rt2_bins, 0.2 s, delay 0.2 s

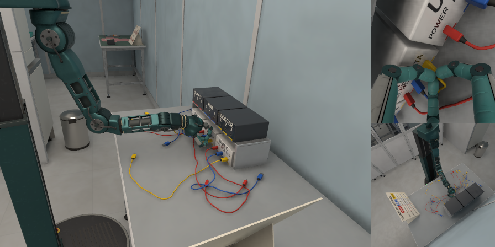R 617 -212 24, 65 -15 -75, -73 17 -67, 5, tips 0 -5 133, 12 7 136, -12 7 136. Base. Camera -24 -1034 596, 48 77 -42, 85 -52 3

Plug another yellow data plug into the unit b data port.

0 131 127 128 128 128 128 255 128 128 128 128 128 128 128 128 128 128 128 128
